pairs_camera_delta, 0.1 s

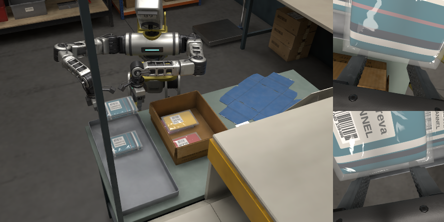R -319 13 1585, 7 73 68, 37 61 -70, 60. L -147 -34 1636, -6 76 65, -37 -62 69, 60. Base. Camera 1200, 0 -75 -66

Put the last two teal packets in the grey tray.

R: position x=-22 y=+0 z=-2 rotation rx=+0.4 ry=+0.3 rz=-0.4 grip=-1 | L: position x=-32 y=+2 z=-5 rotation rx=-0.8 ry=-1.0 rz=+0.5 grip=-1 | base forward=+0 left=+0 turn_left=+0.0
